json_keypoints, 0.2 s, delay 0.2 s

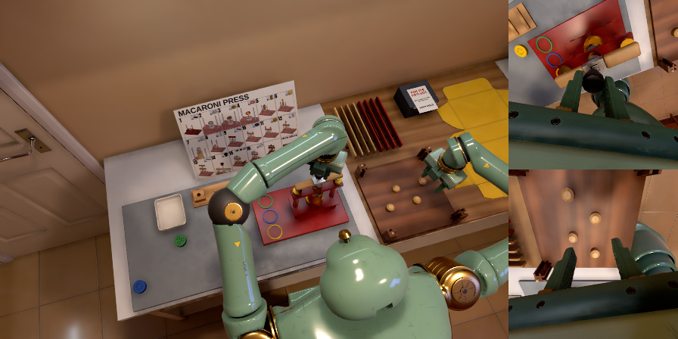R 385 -408 182, 0 0 -100, -97 -23 0, 50. L 463 -52 301, 0 0 -100, -60 -80 0, 28. Base. Camera 75 193 1240, 43 -6 -90, -26 -96 -5
{"right": {"points": [384.9, -408.0, 301.8, 419.2, -399.7, 181.9, 350.7, -415.6, 181.8]}, "left": {"points": [463.1, -51.5, 421.1, 448.5, -71.1, 301.2, 477.2, -32.5, 301.0]}, "base": [0.0, 0.0, 0.000]}

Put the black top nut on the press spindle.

{"right": {"points": [385.1, -407.7, 301.9, 419.4, -399.4, 181.9, 350.8, -415.4, 181.9]}, "left": {"points": [461.7, -53.2, 419.5, 451.1, -67.6, 299.6, 472.0, -39.4, 299.5]}, "base": [0.1, -0.1, 0.000]}
